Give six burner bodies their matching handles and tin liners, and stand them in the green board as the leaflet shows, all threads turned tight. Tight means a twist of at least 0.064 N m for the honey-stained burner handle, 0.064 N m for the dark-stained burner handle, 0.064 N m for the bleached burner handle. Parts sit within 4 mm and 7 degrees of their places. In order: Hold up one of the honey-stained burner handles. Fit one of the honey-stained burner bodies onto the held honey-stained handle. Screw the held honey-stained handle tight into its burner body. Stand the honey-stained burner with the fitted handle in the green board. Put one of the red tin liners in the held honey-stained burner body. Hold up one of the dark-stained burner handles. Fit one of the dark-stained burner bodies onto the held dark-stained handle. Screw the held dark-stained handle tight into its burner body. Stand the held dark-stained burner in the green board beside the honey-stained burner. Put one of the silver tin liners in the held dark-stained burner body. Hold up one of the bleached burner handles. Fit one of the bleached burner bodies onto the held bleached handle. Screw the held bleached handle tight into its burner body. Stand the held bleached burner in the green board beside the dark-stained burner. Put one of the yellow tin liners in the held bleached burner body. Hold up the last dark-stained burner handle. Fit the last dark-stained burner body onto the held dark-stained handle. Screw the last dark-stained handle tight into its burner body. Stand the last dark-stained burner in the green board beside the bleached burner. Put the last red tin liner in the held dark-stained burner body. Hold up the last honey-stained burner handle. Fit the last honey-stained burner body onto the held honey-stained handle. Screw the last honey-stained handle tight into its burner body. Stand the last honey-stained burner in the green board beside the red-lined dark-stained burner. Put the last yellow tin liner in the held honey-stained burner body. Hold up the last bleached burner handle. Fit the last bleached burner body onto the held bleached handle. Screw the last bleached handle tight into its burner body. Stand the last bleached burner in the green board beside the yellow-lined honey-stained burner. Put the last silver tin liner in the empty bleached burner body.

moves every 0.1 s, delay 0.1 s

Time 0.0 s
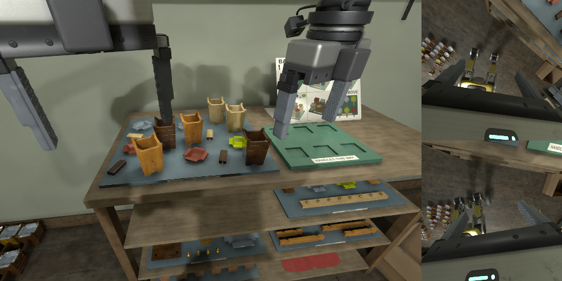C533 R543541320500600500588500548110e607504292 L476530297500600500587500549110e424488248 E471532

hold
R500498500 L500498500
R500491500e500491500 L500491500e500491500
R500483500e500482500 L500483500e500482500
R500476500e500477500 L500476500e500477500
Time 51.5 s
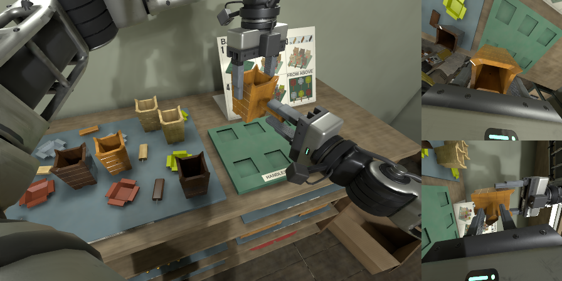C545 R535563332448501585467408480034e616561236 L528561345506599489586500550071e457518328 E526545

R500500500531500449500
R500499500531499448500
R500500500530499448500e504466512
R500500500531500449500
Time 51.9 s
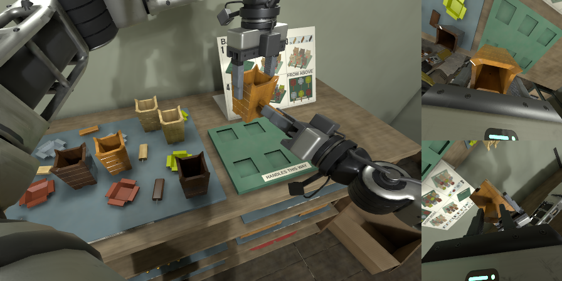C545 R535563332448501586421462452034e618553239 L528561345506599489586500550071e457518328 E526545

R500500500531499449500
R500500500531499449500e497465513
R500500500529500452466
R500500500518500470500
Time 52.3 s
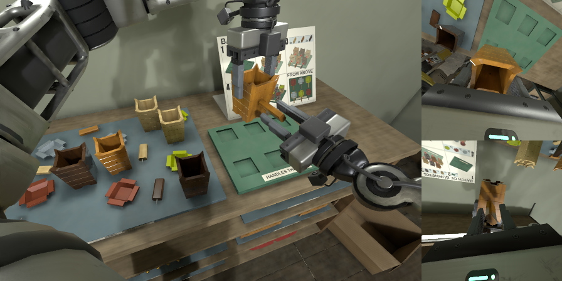C545 R535563332448500585425548454031e618539244 L528561345506599489586500550071e457518328 E526545

R500500500506500489500
hold
R499500500497499504500
R499500500486500522500
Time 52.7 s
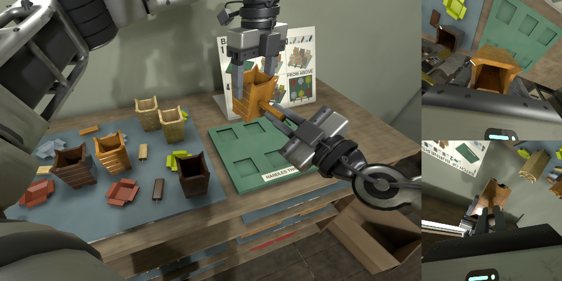C545 R535563332448501586434564460013e617534246 L527561345506599489586501550071e457518328 E526545

R499501500475500540500
R499501499470500550500
R499501499468500552500
R499500499468500552500
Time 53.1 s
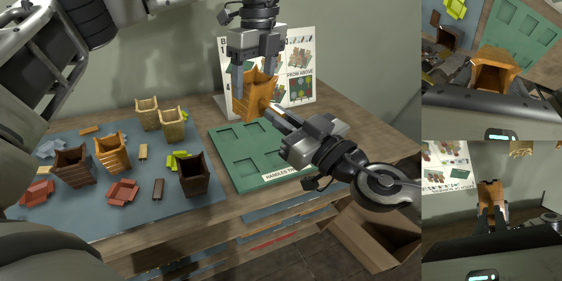C545 R535563332449500586414502449013e618543243 L527561345506599488586501550071e457518328 E526545

R499500500468499551500
R499500500469499551500e497524491
R499500499469500551500
R498500499468500552500
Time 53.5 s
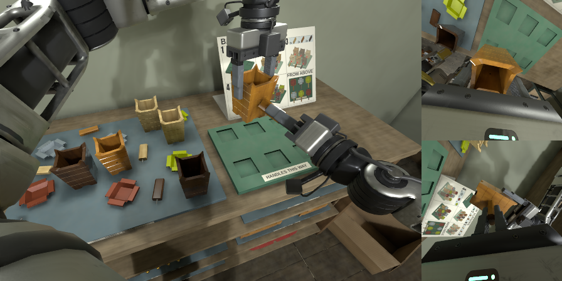C545 R535563333449500586445423468013e617555238 L527561345506599489586501551071e457518328 E526545

R498501500468499552500
R498500500469499552500
R499500499469499551500
R499500499469499551500
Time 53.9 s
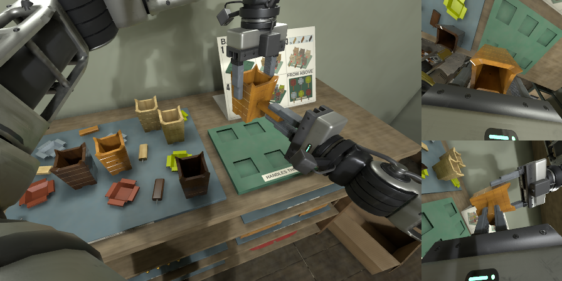C545 R535563333449501586518402511013e614566235 L527561345506599489586501551071e457518328 E526545

R499500500469500552500
R498500500469500552500
R499500500469499551500
R499500500469499551500
